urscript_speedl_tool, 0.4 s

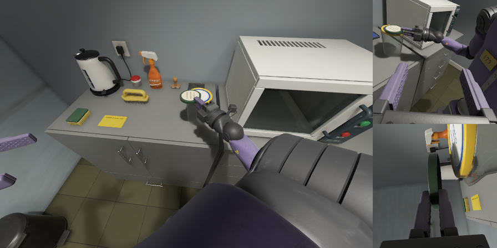R 41 312 367, -56 2 83, 2 100 -2, 10. L -251 170 75, 89 7 45, 45 -15 -88, 68. Camera 1359, 0 77 63, 100 0 0

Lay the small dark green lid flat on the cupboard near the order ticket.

speedl(in_tool([-0.184, 0.032, 0.155, -0.25, -0.36, -0.02]), a=5) # right
rq_move(227) # right
speedl(in_tool([0.000, -0.002, -0.001, 0.00, 0.00, 0.00]), a=5) # left
rq_move(0) # left
